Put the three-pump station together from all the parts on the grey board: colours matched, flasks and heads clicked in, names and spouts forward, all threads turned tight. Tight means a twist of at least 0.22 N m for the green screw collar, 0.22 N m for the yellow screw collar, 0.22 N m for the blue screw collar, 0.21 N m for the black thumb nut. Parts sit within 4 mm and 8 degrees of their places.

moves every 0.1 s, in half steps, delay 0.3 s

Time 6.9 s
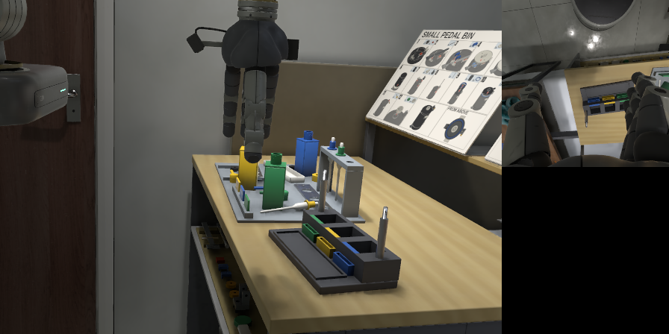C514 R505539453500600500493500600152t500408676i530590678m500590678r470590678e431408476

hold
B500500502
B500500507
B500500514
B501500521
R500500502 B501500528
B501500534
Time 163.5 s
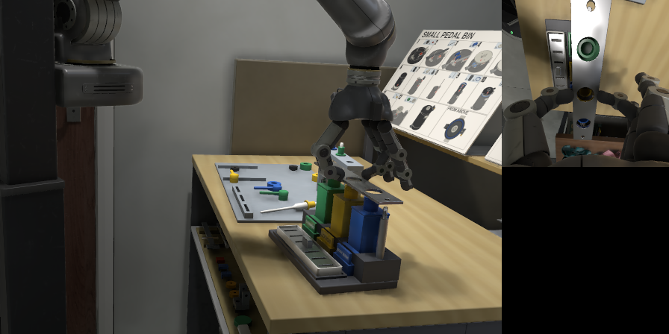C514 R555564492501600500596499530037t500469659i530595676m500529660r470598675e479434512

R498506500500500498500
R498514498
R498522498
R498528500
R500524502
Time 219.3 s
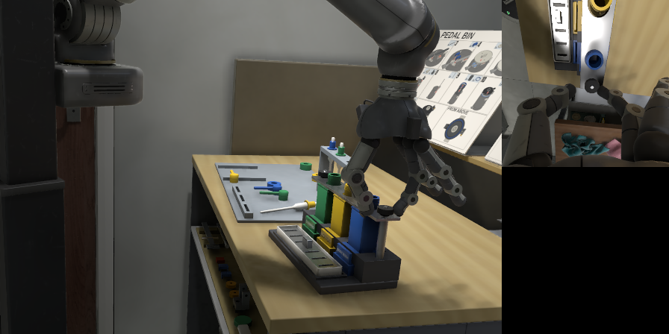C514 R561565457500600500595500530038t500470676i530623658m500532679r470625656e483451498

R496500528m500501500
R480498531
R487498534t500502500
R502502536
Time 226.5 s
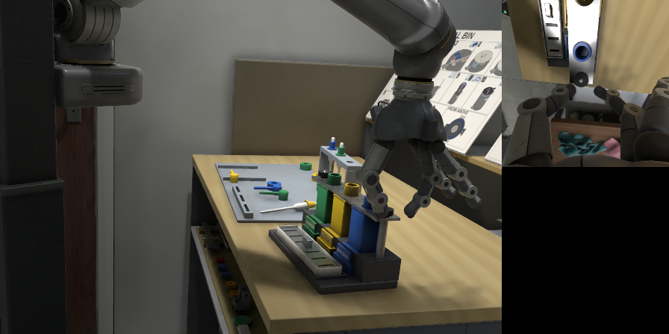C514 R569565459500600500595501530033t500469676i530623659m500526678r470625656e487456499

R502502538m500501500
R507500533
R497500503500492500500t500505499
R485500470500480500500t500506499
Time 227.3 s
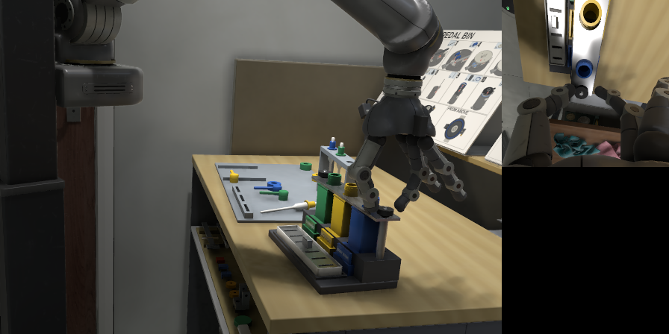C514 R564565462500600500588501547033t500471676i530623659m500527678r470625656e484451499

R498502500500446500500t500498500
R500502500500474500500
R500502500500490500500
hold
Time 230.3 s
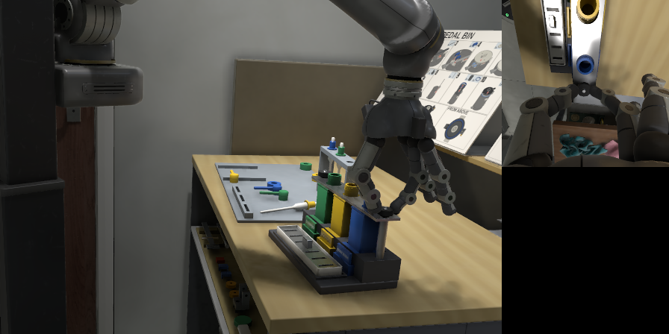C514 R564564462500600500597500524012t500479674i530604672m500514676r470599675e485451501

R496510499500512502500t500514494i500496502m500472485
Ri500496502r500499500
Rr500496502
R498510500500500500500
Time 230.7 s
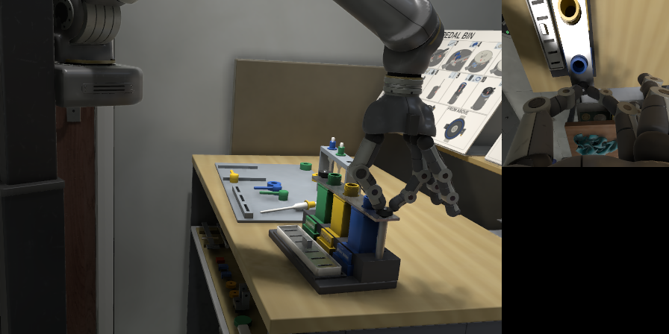C514 R564564462500600500600500508006t500483673i530599675m500512676r470599675e486451502

R498510500500502500500
R498512500500510500500
R498512500500520500500
R498510500502528500500
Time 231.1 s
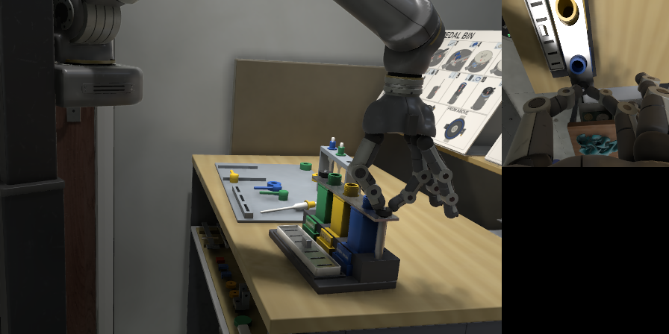C514 R564564462500600500600500507006t500483673i530596676m500512676r470595676e486451502

R500510500502528500500
R500512502500518500500
hold
R499512504
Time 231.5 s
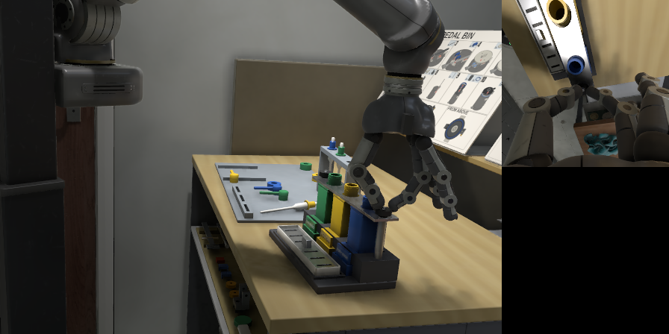C514 R564564461500600500600500492006t500482673i530596676m500512675r470595676e486451503

hold
R499512504502504500500
R499512504502512500500
R501512504500522500500
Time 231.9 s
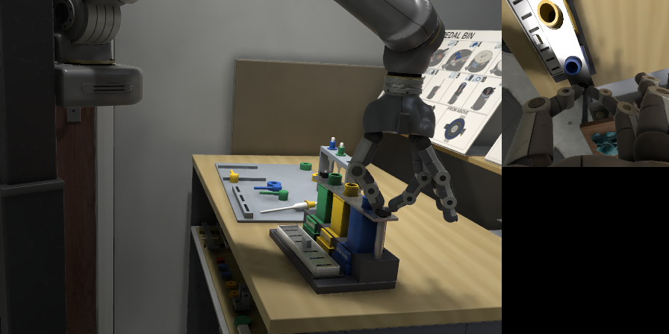C514 R564564461500600499599500487006t500482673i530596676m500511675r470595676e486450503

R501512504500528500500
R501512504502528500500
R499512504502518500500
hold
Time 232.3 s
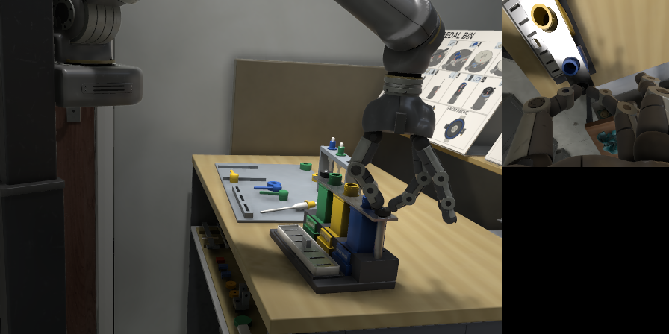C514 R564564461500600499596500474006t500482673i530596676m500511675r470595676e487450504

hold
R501514504500512500500e501504496
R501514504500522500500
R501514504502526500500
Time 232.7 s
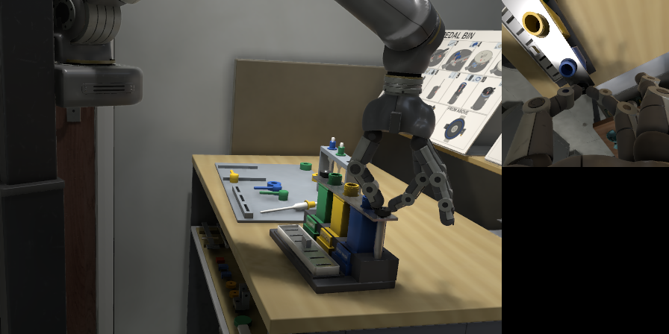C514 R564564461500600500594500466006t500482673i530596676m500511675r470595676e487450504

R501514504502528500500
R501512506500518500500
hold
hold
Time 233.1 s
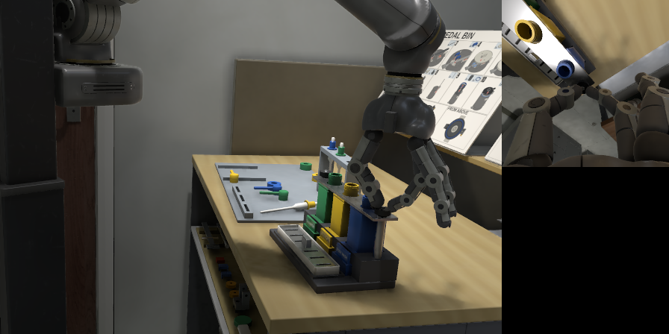C514 R564564461500600500586500450005t500482673i530596676m500511675r470595676e487451505

hold
R501512506502516500500
R501512504500532500500
R499512504500534500500
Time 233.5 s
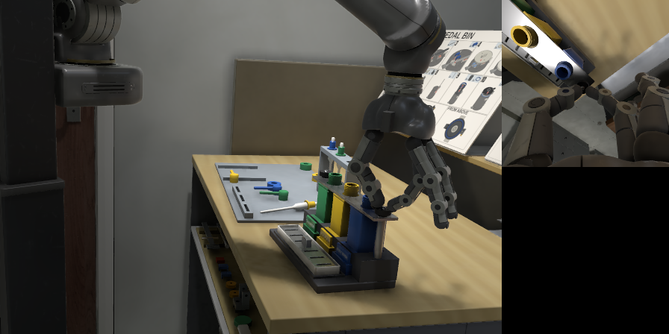C514 R564564461500600500585500447005t500482673i530596676m500510675r470595676e488450505

R501512506500530498500
R501512506500520500500
hold
hold
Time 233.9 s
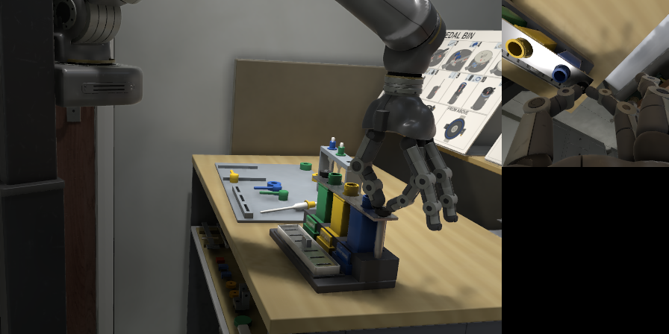C514 R564564461500600499571500429004t500482673i530596676m500510675r470595676e488450507

R501512504502518498500
R501512504502534498500
R501512504500536500500
R503514505500532500500
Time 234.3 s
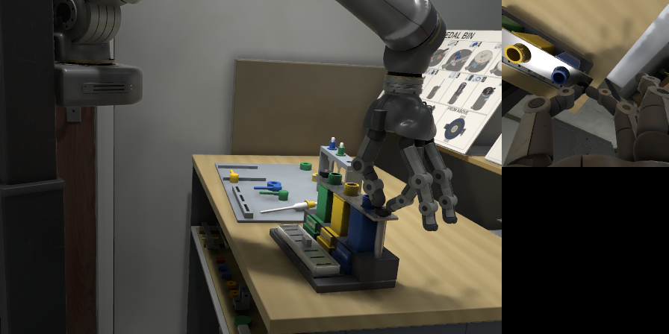C514 R564564461500600500565500424005t500482673i530596676m500510675r470595676e489450507

R503514505500520500500
hold
hold
R503512505m500474485
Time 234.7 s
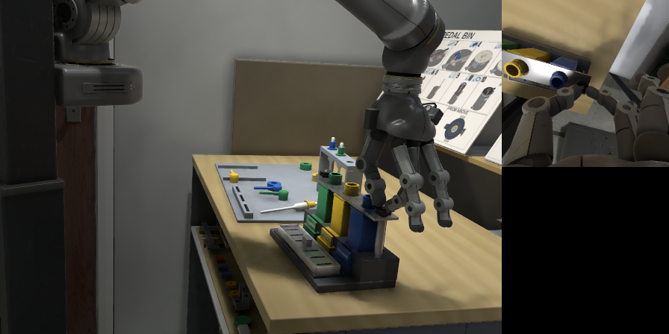C514 R563564461500600500548500412006t500481673i530595676m500511675r470595676e489451508

Rt500509496i500507496m500484491r500508496
R503510505t500497501i500517491m500503499r500517491
R503508505t500489503i500522486m500517503r500521488
R503506505t500486503i500519486m500519503r500516489
Rt500484504i500513489r500511491
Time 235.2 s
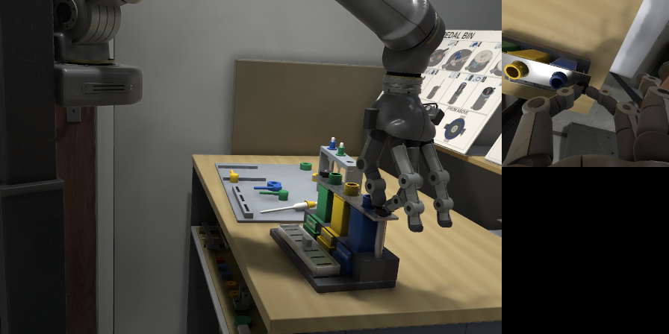C514 R563564461500600500548500412006t500481673i530603672m500511675r470603673e490451509

Rt500486503i500508493m500506501r500509492
R500500502t500490502i500504497r500507494
Rt500490502
hold
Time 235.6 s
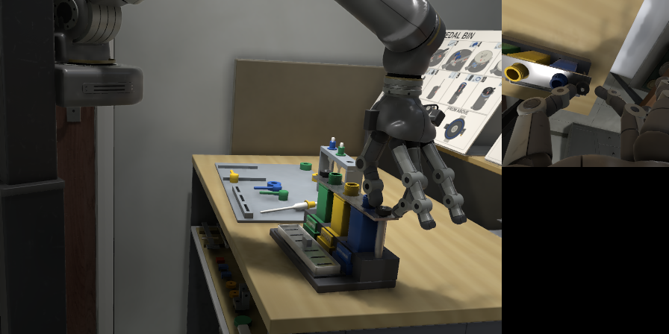C514 R564564461500600500547500412035t500471675i530623658m500529678r470621660e490451509

R499500506500498500500t500496501m500499500
R499492506500486500500t500503499i500498502m500493498r500498502
R499484506500468500500t500505499i500494505m500492498r500494505
R499486504500446500500t500506499i500493506m500492498r500493506
R498494502500428500500t500500501i500502498m500503501r500502498
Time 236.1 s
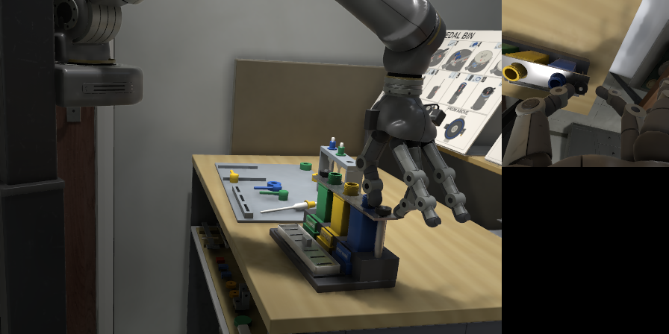C514 R564564461500600500548500412037t500469676i530625657m500529678r470625657e489450509

R497502505500418500500t500498501
R499502504500414500500
R499502504500412500500
R498506502500410502500
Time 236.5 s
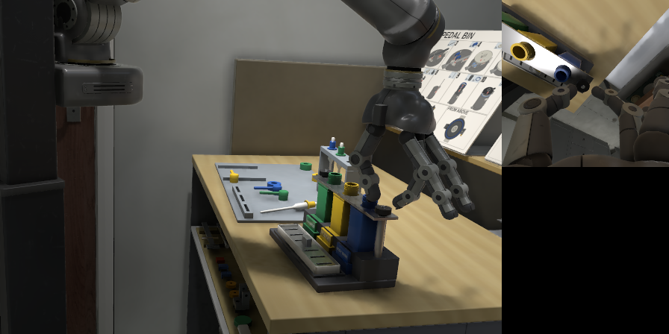C514 R564562462500600500582500442028t500472675i530621660m500524677r470622660e487448506

R498506500500410502500e488508472
R500506502500412500500
R500506500500412500500
R500506502500414500500
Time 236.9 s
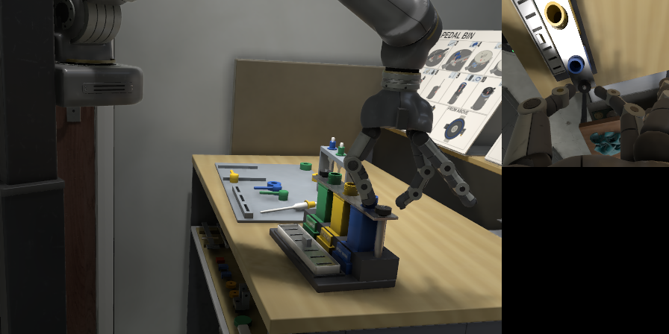C514 R563563463499600500600501507033t500471676i530624657m500527678r470624657e484449501

R500506502502424500500
R498506500500436500500
R498506498500454500500
R500506502500472500500
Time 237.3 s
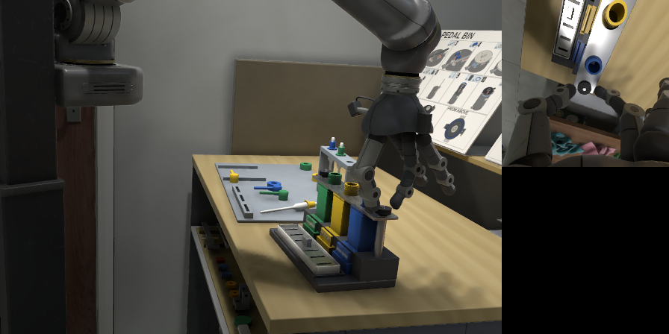C514 R563564463500600500574500567033t500471676i530624657m500527678r470625657e482450497

R500504502500484500500
R500502500
R500502500500498500500
hold
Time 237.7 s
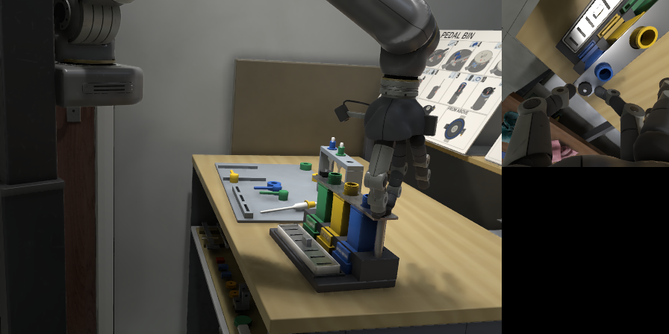C514 R563565463500600500550500587033t500471676i530624657m500527678r470625657e482451495

R500500500
Rm500501500
Rt500504500m500497500
R498500500t500505500m500496500
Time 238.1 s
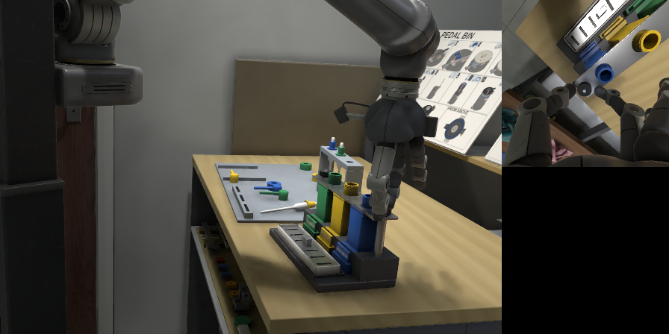C514 R563566463500600500548500588033t500471676i530624657m500527678r470625657e482451495

R498500502500502500500t500505500m500496500
Rt500501500m500496500
Rt500499500m500496500
Rm500496500
R500500500500502500500t500505498i500500501m500495498r500500501
Rt500515495i500495504m500483493r500495505
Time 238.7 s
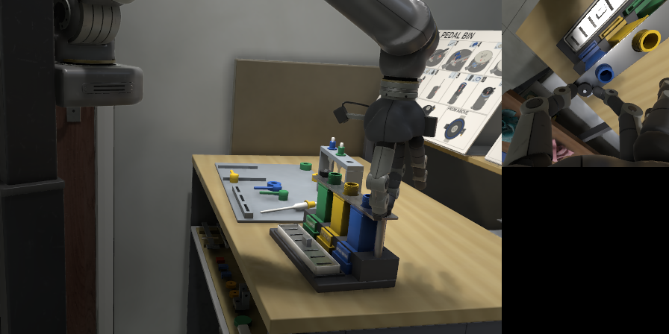C514 R563566463500600500549500587025t500473676i530624657m500521678r470625657e482451495

Rt500523492i500493506m500472487r500493506
Rt500524491i500492506m500469485r500491508
Ri500492506m500468485r500492506
R500500502i500492506r500492506
Ri500492505r500492506
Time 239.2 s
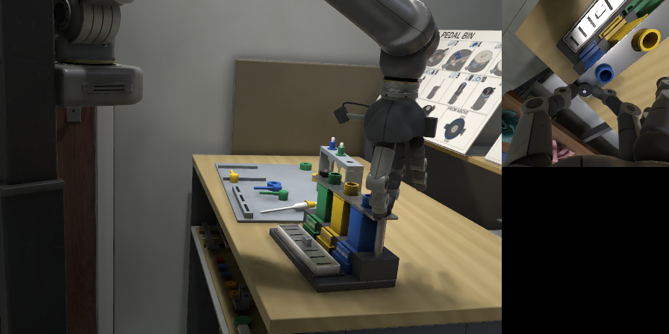C514 R563566463500600500550500587020t500476675i530619661m500520677r470619662e482451495

R500500502500500500500i500492505r500492505
R500500502500508500500i500492505r500495503
R500500502500516500500i500492505
R500500502500522500500i500492504r500496502
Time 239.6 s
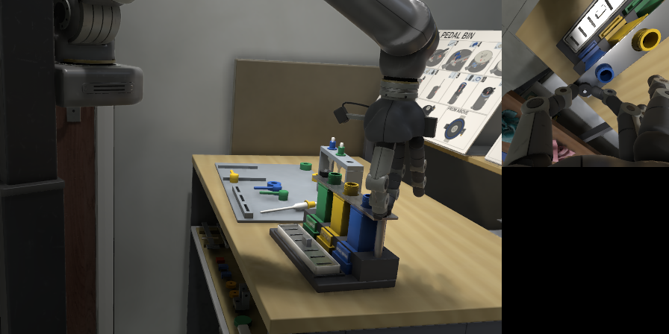C514 R563566463500600500550500586020t500476675i530609668m500520677r470610669e482451496

R500500502502528500500i500492504r500495503
R500500500502534500500
R500500500500536500500i500496502r500496502
R500500500500536500500
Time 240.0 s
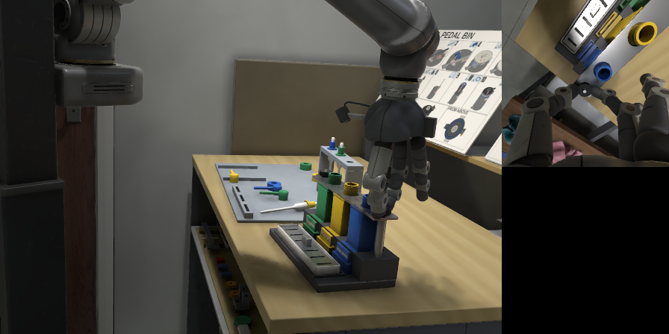C514 R563566463500600499561501579019t500476675i530600674m500519677r470604672e482451497

R500500500500536500500
R500502500500534500500r500498501
R500504500500530500500
R500506500500518500500t500521491m500471486
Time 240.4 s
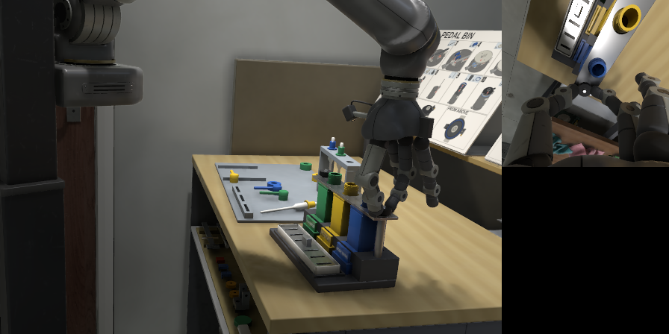C514 R563565463500600500580500560019t500477675i530595676m500519677r470599675e483450498

Rt500517493i500501500m500476489
R500506500t500513495i500504498m500481492r500501499
Rt500509497i500506497m500487495r500504497
R500506500500506500500t500506499i500509495m500492498r500508495
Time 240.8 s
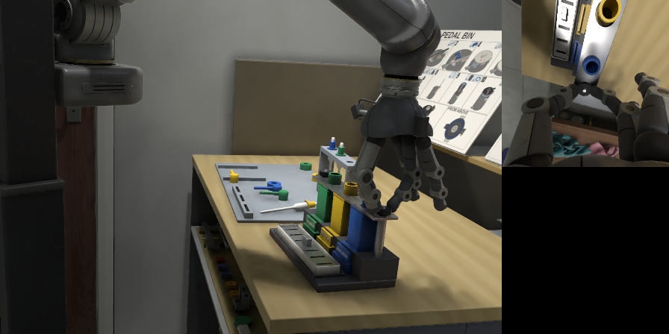C514 R563565463500600500589500547018t500477675i530595676m500519677r470598675e484450499

R500506500500516500500t500504499i500511494m500495499r500511494
R500508500500526500500i500511494r500511494
R500508500500530500500i500509494r500508495
R500508500502528500500i500506496r500506496
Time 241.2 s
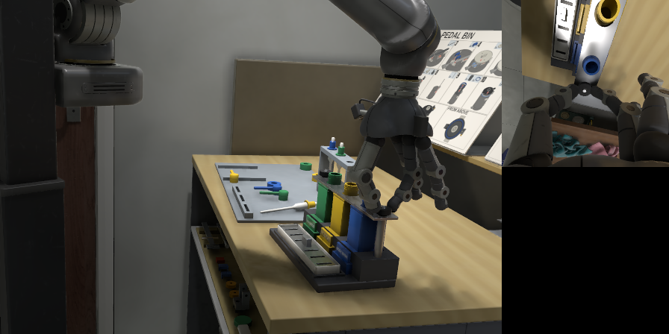C514 R563565463500600500590500544021t500476676i530603672m500520677r470603672e484450500

R500506502502518500500t500506498m500492497
R500506502i500501499m500491497r500501499
hold
Rt500508498i500499501m500489496r500498501
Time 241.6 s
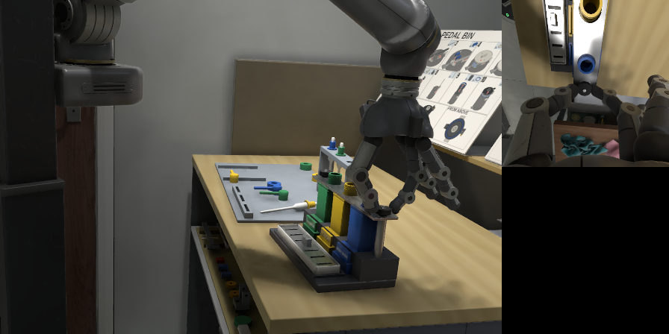C514 R563565463500600500597500525021t500476675i530613666m500520678r470614666e485450501

Rt500506498i500499501m500491497
R500504502t500502499m500497499r500501500
R500502502t500499500i500500499m500501500
R500500502t500498500i500501499m500502500
R500498502t500497500i500501499m500503500
R500496500t500496500m500505500r500501499
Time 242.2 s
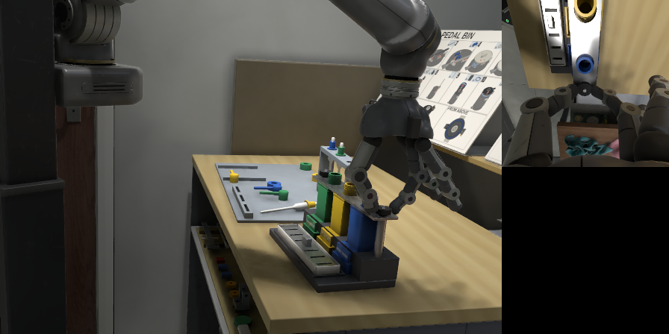C514 R563565463500600500597500524022t500475675i530613666m500520677r470614665e485450501

Rt500494500i500505496m500506500r500505496
R500496498t500497500i500508494r500506494
Rm500503500r500507494
Ri500506496r500506495
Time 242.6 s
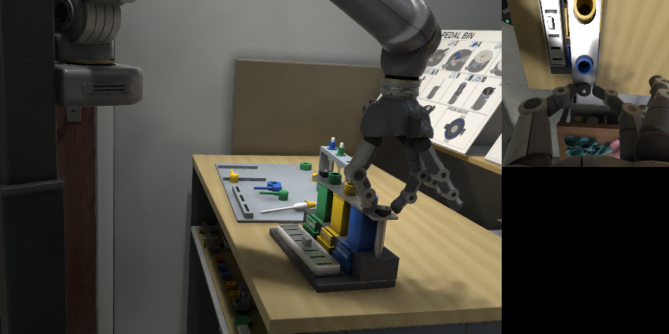C514 R563565463500600500597500524030t500471675i530614665m500524677r470615665e485450501

Ri500504497
R500498500r500502498
R498482500
R497462507500496500500i500502498r500501499
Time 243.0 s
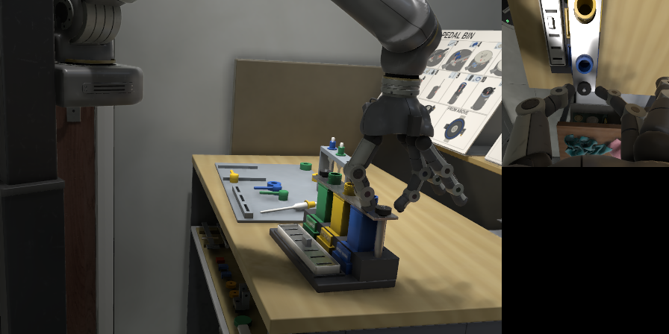C514 R563565463500600500597500524036t500469675i530623658m500528678r470624658e485450501

R492450537502480500500r500504497e477460509
R485452571504464499500e469446517
R480464595504450499500r500501498e468444523
R477480609506440499500
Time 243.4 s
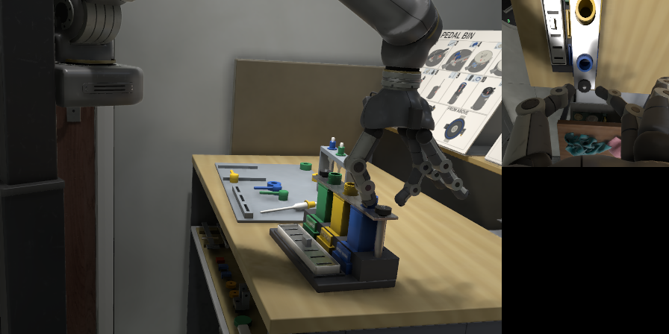C514 R563559464500600500596500527036t500469675i530622660m500528678r470622659e482445502

R476494616506438499500
R476500616508438498500r500501500
R476502616507438496500r500500501
R476502616507438496500r500500501
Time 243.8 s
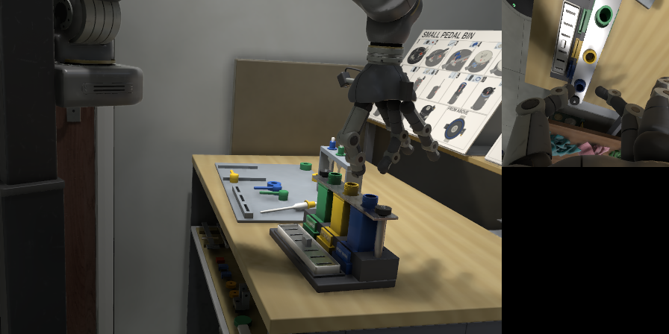C514 R559553486501600504578497563036t500469675i530622660m500528678r470624657e475433507

R476504616507440494500
R476504614507440494500
R476506614507438494500r500501499
R478512613507440492500
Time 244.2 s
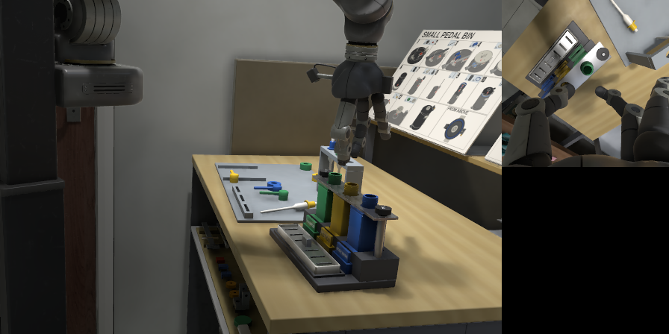C514 R553553511501600509540492591036t500469675i530622660m500528678r470625657e471427512

R479530609507444492500e508508500
R479548601507448492500e522520497
R485572579505458493500
R489590562505470495500
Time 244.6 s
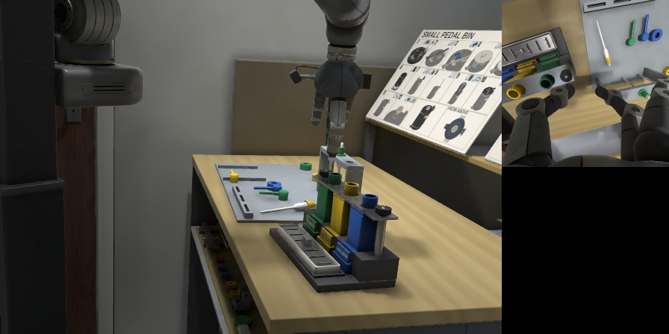C514 R548555537501599513494487599036t500469675i530622659m500528678r470623658e471426514

R491592541503482497500i500504497
R496582519502490498500
R498558509i500502498
R499538504
